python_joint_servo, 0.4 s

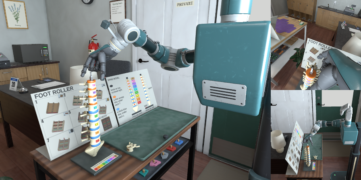R joints 75 19 -63 112 50 -86 87, 512 132 374, -2 44 -90, 100 5 0, 69, tips 17 -9 124, 15 105 124, 6 44 74, -10 40 66, -22 39 60. Torso joints 742. Base. Camera -90 606 522, 61 -75 -27, -78 -63 -1
arm.servo_j([1.318, 0.336, -1.103, 1.949, 0.867, -1.509, 1.514])
arm.gripper.move(0.069)
arm.move_thumb(0.017, -0.009, 0.124)
arm.move_index(0.015, 0.105, 0.124)
arm.move_middle(0.006, 0.044, 0.074)
arm.move_ring(-0.010, 0.040, 0.066)
arm.move_little(-0.022, 0.039, 0.060)
torso.move(0.742)
base.move(0.000, 0.000, 0.000)

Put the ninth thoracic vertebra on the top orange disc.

arm.servo_j([1.319, 0.358, -1.090, 1.962, 0.883, -1.512, 1.504])
arm.gripper.move(0.067)
arm.move_thumb(0.015, -0.006, 0.125)
arm.move_index(0.015, 0.100, 0.126)
arm.move_ring(-0.010, 0.040, 0.065)
arm.move_little(-0.021, 0.039, 0.060)
